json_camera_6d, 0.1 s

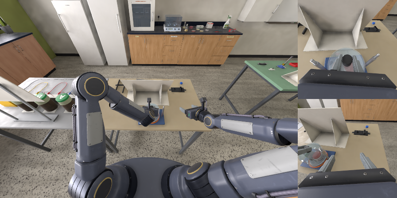R 263 59 680, -20 -21 96, 97 -18 17, 80. L 21 64 757, 14 -19 97, 98 13 -12, 31. Base. Head 1 48. Camera 744, 0 -67 -74
{"right": {"position": [0.263, 0.059, 0.680], "rotation": [-0.138, -0.962, -0.236, 0.969, -0.180, 0.167], "gripper": 0.080}, "left": {"position": [0.021, 0.064, 0.757], "rotation": [0.102, -0.974, -0.203, 0.985, 0.128, -0.118], "gripper": 0.031}, "base": [0.000, 0.000, 0.000], "head": [0.016, 0.838]}

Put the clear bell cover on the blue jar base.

{"right": {"position": [0.263, 0.059, 0.680], "rotation": [-0.139, -0.962, -0.236, 0.969, -0.181, 0.166], "gripper": 0.080}, "left": {"position": [0.021, 0.067, 0.760], "rotation": [0.102, -0.974, -0.204, 0.985, 0.128, -0.117], "gripper": 0.018}, "base": [0.000, 0.000, 0.000], "head": [0.016, 0.838]}
